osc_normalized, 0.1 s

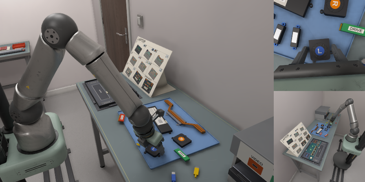R 473 -240 21, 34 12 -93, 35 -94 0, 70. Base. Camera 166 -793 648, 35 80 -49, 90 -43 -5

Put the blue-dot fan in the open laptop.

[0.000, 0.000, 0.000, 0.000, 0.000, 0.000, 0.07, 0.000, 0.000, 0.000]
